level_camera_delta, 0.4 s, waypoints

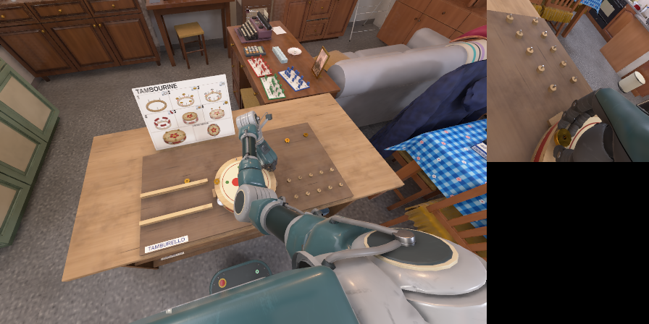R 101 683 419, 0 100 0, 70 0 -72, 19, tips 15 28 124, 24 63 126, 6 62 125, -10 43 56, -22 42 51. Base. Camera 763, 0 84 54, 100 0 0

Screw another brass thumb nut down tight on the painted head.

R500500500500458500508t500496500i500505500m500506500r500500501l500500500 B500500500
